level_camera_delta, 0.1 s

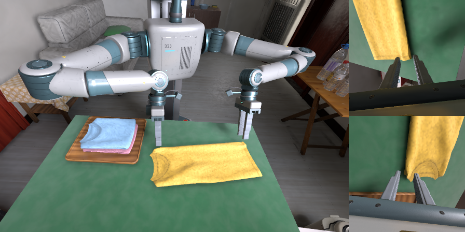R -42 548 419, 3 93 -36, 8 -36 -93, 36. L 345 549 467, 4 89 -46, -8 46 89, 35. Camera 1372, 3 69 72, 100 -5 0

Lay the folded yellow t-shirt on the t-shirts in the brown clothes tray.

R500465504518500501507 L500465503521500501508
